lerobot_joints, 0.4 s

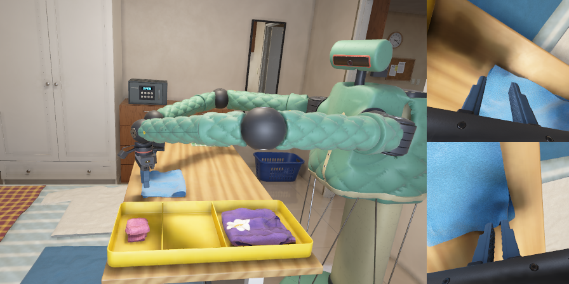R joints 91 36 -97 84 -92 81 -42, 912 -188 54, 5 0 -100, 100 1 5, 12. L joints 97 20 -108 74 103 -78 -112, 925 34 61, -4 -1 -100, 29 -96 0, 36. Torso joints 622. Base. Camera 862 1107 546, -17 -95 -28, -98 16 7
{"right_j1.pos": 90.7, "right_j2.pos": 36.0, "right_j3.pos": -97.4, "right_j4.pos": 84.3, "right_j5.pos": -91.6, "right_j6.pos": 80.6, "right_j7.pos": -42.2, "right_grip.pos": 11, "left_j1.pos": 96.9, "left_j2.pos": 20.2, "left_j3.pos": -107.6, "left_j4.pos": 73.9, "left_j5.pos": 102.5, "left_j6.pos": -77.9, "left_j7.pos": -112.4, "left_grip.pos": 33, "t1.pos": 622.2, "forward.pos": 0.0, "left.pos": 0.0, "turn_left.pos": 0.0}

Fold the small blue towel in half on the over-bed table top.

{"right_j1.pos": 90.3, "right_j2.pos": 36.5, "right_j3.pos": -97.7, "right_j4.pos": 85.3, "right_j5.pos": -92.6, "right_j6.pos": 79.8, "right_j7.pos": -41.4, "right_grip.pos": 11, "left_j1.pos": 96.2, "left_j2.pos": 19.9, "left_j3.pos": -106.7, "left_j4.pos": 73.2, "left_j5.pos": 101.8, "left_j6.pos": -79.5, "left_j7.pos": -125.5, "left_grip.pos": 33, "t1.pos": 621.9, "forward.pos": 0.0, "left.pos": 0.2, "turn_left.pos": 0.0}
